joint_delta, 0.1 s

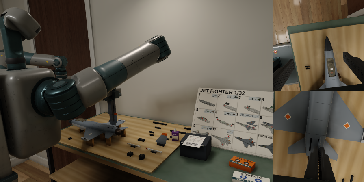R joints 110 19 -111 113 -77 70 -2, 508 -32 928, 0 0 -100, 100 0 0, 3. L joints 124 59 -116 130 -75 82 -24, 454 299 991, 0 0 -100, 100 0 0, 128. Torso joints 647. Base. Camera -350 -816 1315, 80 57 -20, 57 -82 -6

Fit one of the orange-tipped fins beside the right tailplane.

R502482495493503513504501 B500500500
